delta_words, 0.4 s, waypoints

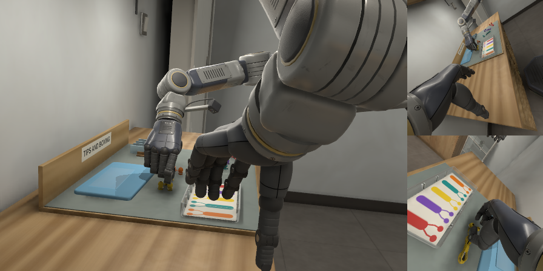R -55 284 818, 0 100 -3, -4 -3 -100, 7, tips 17 31 106, 18 64 107, 6 43 74, -9 40 65, -22 40 58. L 53 168 383, -6 98 19, 30 20 -93, 96, tips 15 12 123, 21 -106 124, 4 -106 125, -13 -107 122, -28 -104 102. Base. Camera 313, 2 21 98, 100 -8 0

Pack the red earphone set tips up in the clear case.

R up 22 open 1t500500500i500499500m500500501r500500501l501499502 L right 0 B500500500
